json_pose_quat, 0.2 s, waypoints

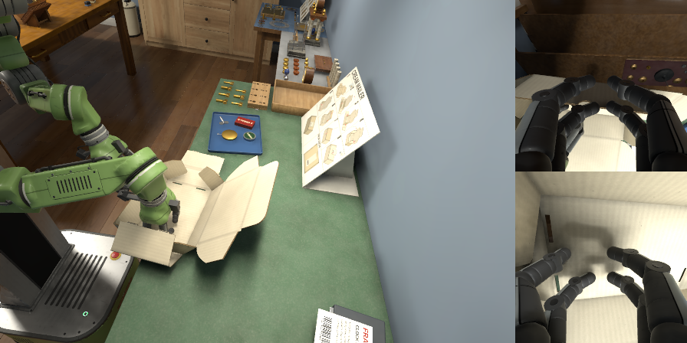R 502 -36 845, 1 19 -98, 4 98 19, 43, tips 19 -43 146, 18 15 146, -18 15 147, -18 -16 147. L 383 50 885, 44 -9 -90, 5 100 -7, 14, tips 18 15 146, 18 -15 146, -18 -9 143, -18 15 146. Base. Camera 716 -445 1495, 1 71 -70, 99 10 12
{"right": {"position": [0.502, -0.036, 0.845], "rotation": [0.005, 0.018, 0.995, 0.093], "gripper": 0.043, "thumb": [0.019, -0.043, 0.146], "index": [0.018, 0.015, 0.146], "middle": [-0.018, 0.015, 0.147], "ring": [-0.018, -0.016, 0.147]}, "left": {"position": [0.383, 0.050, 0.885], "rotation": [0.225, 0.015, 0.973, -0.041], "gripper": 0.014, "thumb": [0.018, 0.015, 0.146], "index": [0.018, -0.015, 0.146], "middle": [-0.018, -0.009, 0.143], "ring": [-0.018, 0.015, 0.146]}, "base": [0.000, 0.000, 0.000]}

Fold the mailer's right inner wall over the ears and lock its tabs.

{"right": {"position": [0.499, -0.035, 0.826], "rotation": [0.004, 0.017, 0.994, 0.104], "gripper": 0.024, "thumb": [0.018, -0.030, 0.147], "index": [0.018, 0.015, 0.147]}, "left": {"position": [0.381, 0.049, 0.871], "rotation": [0.216, 0.016, 0.975, -0.039], "index": [0.018, -0.015, 0.147], "middle": [-0.018, -0.015, 0.147]}}
